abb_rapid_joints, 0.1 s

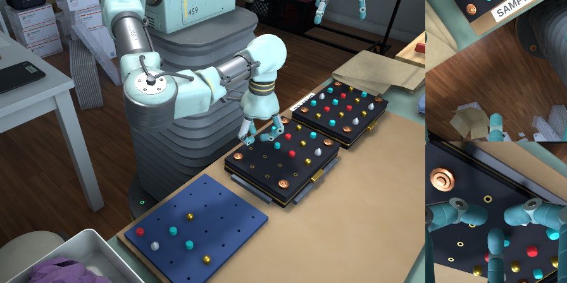R joints 72 32 -85 120 -143 115 138, 399 -106 91, 0 0 -100, -1 100 0, 20, tips 0 -19 131, 15 9 131, -16 9 132. L joints 105 65 -80 131 -116 130 -68, 342 296 304, 0 0 -100, 0 -100 0, 142, tips 0 82 147, 71 -41 147, -71 -41 147. Torso joints 333. Base. Camera 796 -679 661, -53 55 -64, 72 70 1
T_ROB_R: MoveAbsJ [72.0,31.8,-84.8,119.9,-143.5,114.6,138.2], vmax, fine, tool0;
T_ROB_R: g_MoveTo 20.4;
T_ROB_R: Set_thumb [0.0,-18.5,131.4];
T_ROB_R: Set_index [15.4,9.1,131.2];
T_ROB_R: Set_middle [-15.8,9.1,131.5];
T_ROB_L: MoveAbsJ [104.8,64.8,-79.9,130.7,-116.4,129.7,-68.0], vmax, fine, tool0;
T_ROB_L: g_MoveTo 142.1;
T_ROB_L: Set_thumb [0.0,82.0,146.6];
T_ROB_L: Set_index [71.1,-41.1,146.5];
T_ROB_L: Set_middle [-71.1,-41.0,146.5];
Set_torso [332.8];
Set_base [0.0,0.0,0.0];

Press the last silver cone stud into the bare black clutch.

T_ROB_R: MoveAbsJ [72.1,42.8,-83.9,121.3,-140.7,111.4,130.6], vmax, fine, tool0;
T_ROB_R: g_MoveTo 24.1;
T_ROB_R: Set_thumb [0.0,-20.5,132.4];
T_ROB_R: Set_index [17.1,10.0,131.9];
T_ROB_R: Set_middle [-17.8,10.1,132.5];
T_ROB_L: MoveAbsJ [104.7,64.9,-80.0,130.6,-116.5,129.6,-68.1], vmax, fine, tool0;
